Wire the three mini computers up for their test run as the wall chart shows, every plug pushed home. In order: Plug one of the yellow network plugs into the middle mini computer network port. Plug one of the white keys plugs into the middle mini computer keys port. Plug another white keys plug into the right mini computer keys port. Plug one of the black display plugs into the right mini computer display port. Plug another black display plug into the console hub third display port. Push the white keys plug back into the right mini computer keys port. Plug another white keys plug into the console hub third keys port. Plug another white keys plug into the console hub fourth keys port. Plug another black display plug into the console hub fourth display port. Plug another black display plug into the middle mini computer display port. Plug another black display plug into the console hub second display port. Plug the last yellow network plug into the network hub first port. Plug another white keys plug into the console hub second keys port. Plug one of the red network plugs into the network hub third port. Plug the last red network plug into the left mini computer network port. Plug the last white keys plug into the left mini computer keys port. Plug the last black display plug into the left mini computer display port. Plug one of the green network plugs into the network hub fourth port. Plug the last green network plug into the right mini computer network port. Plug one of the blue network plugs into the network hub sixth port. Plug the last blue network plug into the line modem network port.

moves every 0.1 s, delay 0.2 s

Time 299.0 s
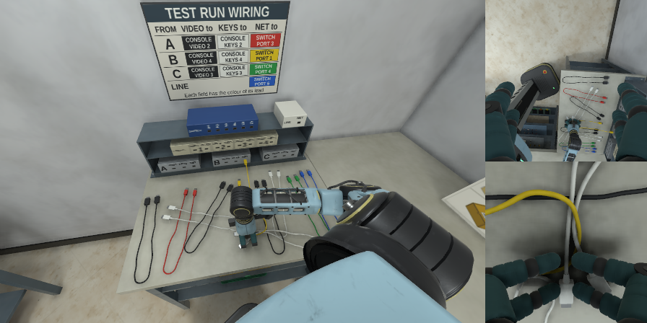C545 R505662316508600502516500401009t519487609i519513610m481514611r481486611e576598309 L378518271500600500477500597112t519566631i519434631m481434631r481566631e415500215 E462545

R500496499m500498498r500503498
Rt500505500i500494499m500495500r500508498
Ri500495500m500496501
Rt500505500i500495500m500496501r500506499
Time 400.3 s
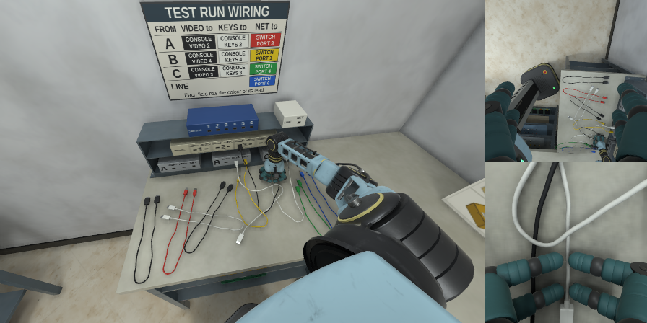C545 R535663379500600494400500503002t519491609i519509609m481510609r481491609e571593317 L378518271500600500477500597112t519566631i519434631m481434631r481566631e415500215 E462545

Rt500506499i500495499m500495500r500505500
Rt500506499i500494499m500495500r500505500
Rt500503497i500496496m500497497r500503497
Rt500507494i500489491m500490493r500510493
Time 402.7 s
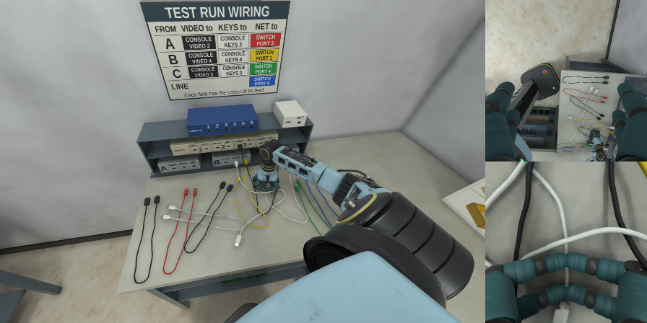C545 R526663367499600493400500506000t519494608i519506608m481507607r481494607e575595313 L378518271500600500477500597112t519566631i519434631m481434631r481566631e415500215 E462545

Rt500491501m500515503r500485503
Rm500512502r500488502
Rm500509503r500491503
hold
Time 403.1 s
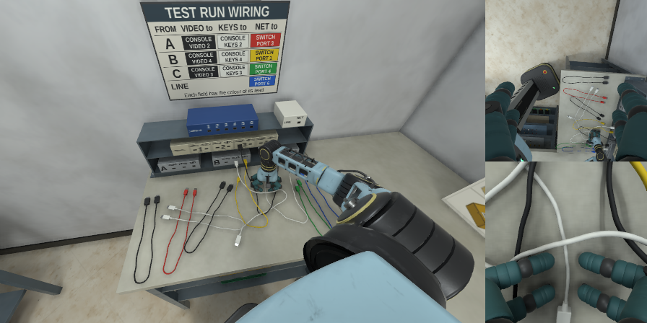C545 R526663367499600493400500506023t519481609i519520609m481521607r481479607e575595313 L378518271500600500477500597112t519566631i519434631m481434631r481566631e415500215 E462545

Rr500495503
R501501499m500504503r500496503
R501499500m500503504r500496504
R501495501500501500500r500497504
R500490504501502500500m500502503
R500486508502502500500m500500502r500500502
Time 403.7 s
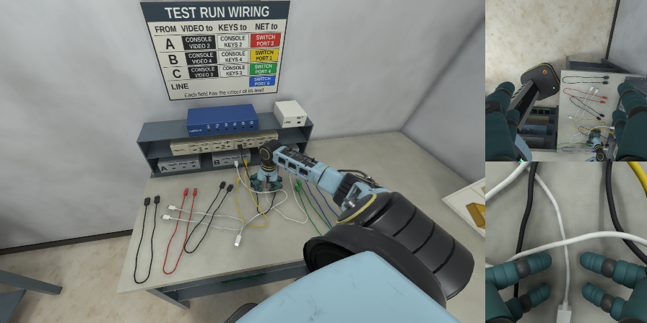C545 R526663367499600493400500506025t519479609i519521610m481524609r481475609e575595313 L378518271500600500477500597112t519566631i519434631m481434631r481566631e415500215 E462545

R500483513503503500500m500496499r500504499
R501483515503503500500r500505498
R501485515502503500500m500496498
R501488512
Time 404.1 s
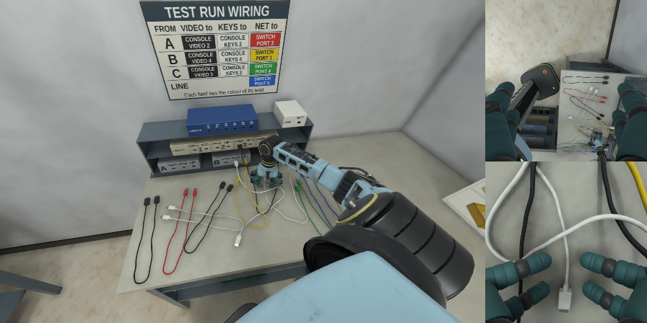C545 R526658370499600495400500509025t519479609i519521610m481524611r481476611e575594314 L378518271500600500477500597112t519566631i519434631m481434631r481566631e415500215 E462545

R501493506500501500500
hold
R500499499
hold
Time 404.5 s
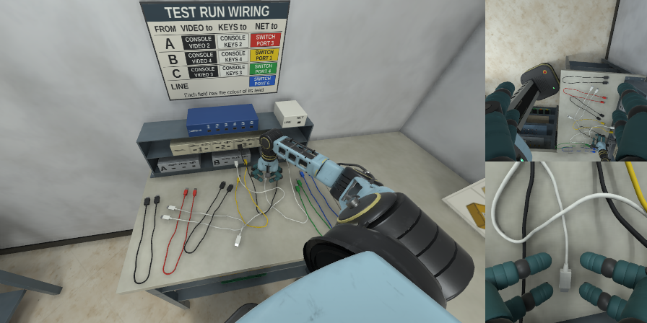C545 R526655374499600496401499511025t519479609i519521610m481521609r481478610e574593316 L378518271500600500477500597112t519566631i519434631m481434631r481566631e415500215 E462545

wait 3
R500505500501503500500t500501500i500498499m500498499r500502499
R501511502501506499500t500503498i500495497m500495497r500505497
R501515501501506499500t500501499i500498499m500498499r500502499
R500516501t500500501i500501501m500500501r500500501
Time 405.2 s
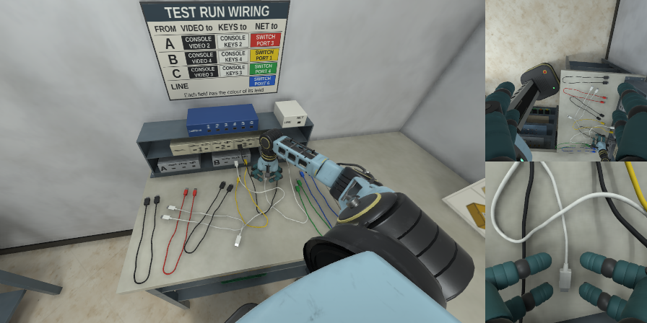C545 R526655374499600496401500512025t519479609i519521609m481521609r481479609e573593316 L378518271500600500477500597112t519566631i519434631m481434631r481566631e415500215 E462545

R500514499t500499501i500502501r500499501
R500512498
R500508498
R500505499
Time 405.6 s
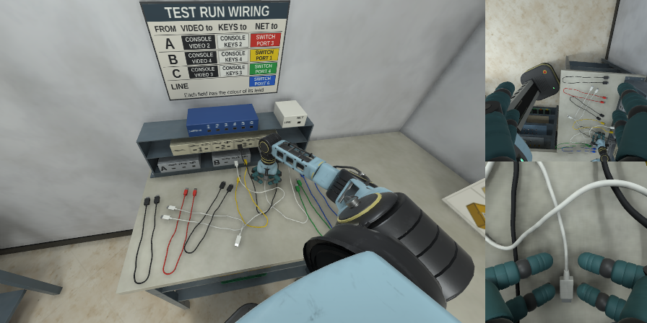C545 R526661375500600496402500517023t519480609i519519609m481519609r481481609e571595315 L378518271500600500477500597112t519566631i519434631m481434631r481566631e415500215 E462545

R500503499
hold
hold
Rm500501501
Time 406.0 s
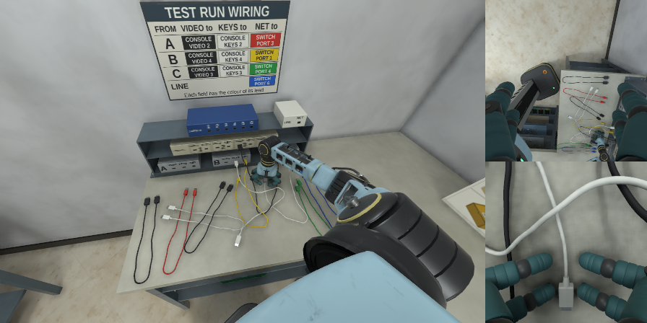C545 R526663375500600497402500517023t519480609i519520609m481519609r481481609e571595315 L378518271500600500477500597112t519566631i519434631m481434631r481566631e415500215 E462545

Rt500505500i500495500m500496501r500504501
hold
Rt500505500i500495500m500496501r500504501
Rt500505500i500495500m500496501r500504501
Rt500505500i500495500m500496501r500504501
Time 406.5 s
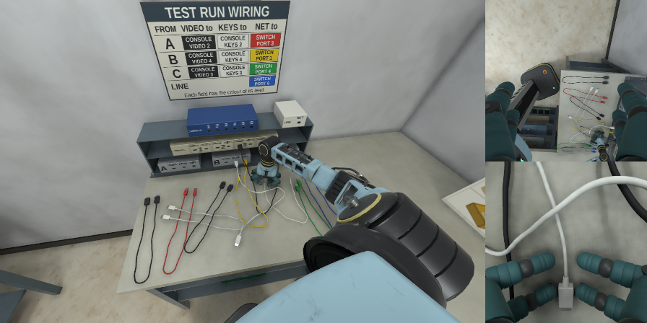C545 R526663375500600497402500517017t519484609i519517609m481516608r481483609e571595315 L378518271500600500477500597112t519566631i519434631m481434631r481566631e415500215 E462545

Rt500505500i500495500m500501500r500499500
Rt500505500i500495500r500499500
Rt500505500i500495500m500501500
Rt500505500i500495500m500501501
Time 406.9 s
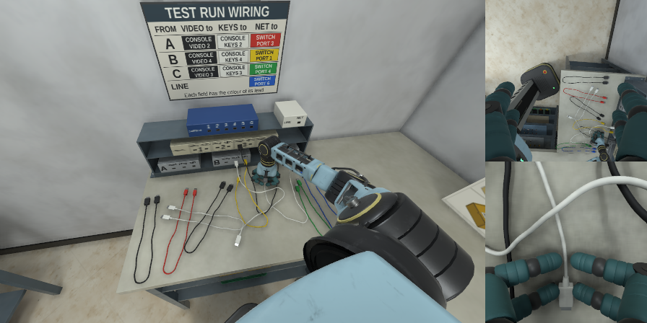C545 R526663375500600497402500517005t519489609i519511609m481514609r481485609e571595316 L378518271500600500477500597112t519566631i519434631m481434631r481566631e415500215 E462545

Rt500505500i500495500
Rt500505500i500495500
Rt500501499i500499499
Rt500506495i500491493m500492495r500508495
